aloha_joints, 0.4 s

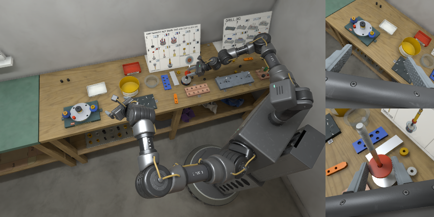R joints 89 47 -117 102 -13 -18 -82, 649 -222 121, 63 44 -64, 57 -82 0, 47. L joints 133 56 -120 104 -56 -11 -45, 651 418 409, 76 0 -65, 0 -100 0, 108. Torso joints 747. Base. Camera 190 618 1244, 30 -37 -88, -72 -69 4
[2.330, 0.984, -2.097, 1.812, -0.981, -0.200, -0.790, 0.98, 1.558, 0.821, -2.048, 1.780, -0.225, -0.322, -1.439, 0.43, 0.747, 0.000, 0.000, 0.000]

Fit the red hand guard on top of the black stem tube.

[2.330, 0.984, -2.097, 1.811, -0.980, -0.200, -0.790, 0.98, 1.528, 0.814, -2.049, 1.762, -0.198, -0.324, -1.461, 0.34, 0.747, 0.000, 0.000, 0.000]
